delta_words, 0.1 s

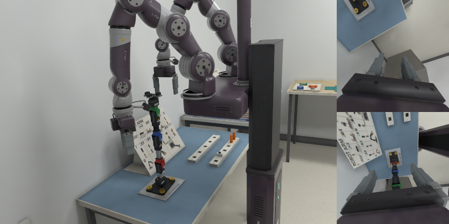R -33 291 1326, 1 100 -1, 86 -1 -50, 94. L -172 390 899, 1 100 1, 37 1 -93, 48. Base. Camera 762, -2 29 96, 100 8 0

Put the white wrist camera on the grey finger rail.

R right 26 down 40 away 29 tipaway 0 L right 0 tipaway 0 B500500500
